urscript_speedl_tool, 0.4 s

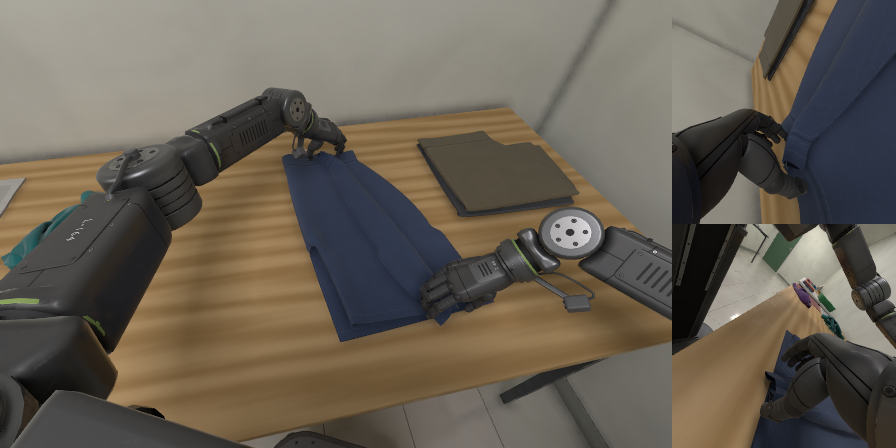R 188 482 219, -17 99 -3, -97 -17 -17, 60, tips 13 3 104, 18 76 105, 4 76 105, -11 76 102, -23 77 91. L -29 480 628, -13 94 32, -93 0 -37, 60, tips 13 -3 104, 18 -75 105, 4 -75 105, -11 -76 102, -23 -77 91. Base. Head 14 50. Camera 1316, 0 77 64, 100 0 0

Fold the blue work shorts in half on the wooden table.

speedl(in_tool([-0.001, -0.023, -0.055, 0.00, 0.00, 0.00]), a=5) # right
rq_move(63) # right
set_thumb([0.000, 0.000, 0.000]) # right
set_index([0.000, 0.000, 0.000]) # right
set_middle([0.000, 0.000, 0.000]) # right
set_ring([0.000, 0.000, 0.000]) # right
set_little([0.000, 0.000, 0.000]) # right
speedl(in_tool([-0.004, -0.024, -0.049, 0.00, 0.00, 0.00]), a=5) # left
rq_move(65) # left
set_thumb([0.000, 0.000, 0.000]) # left
set_index([0.000, 0.000, 0.000]) # left
set_middle([0.000, 0.000, 0.000]) # left
set_ring([0.000, 0.000, 0.000]) # left
set_little([0.000, 0.000, 0.000]) # left
set_base([0.000, 0.000, 0.000])
set_head([0.00, 0.00])
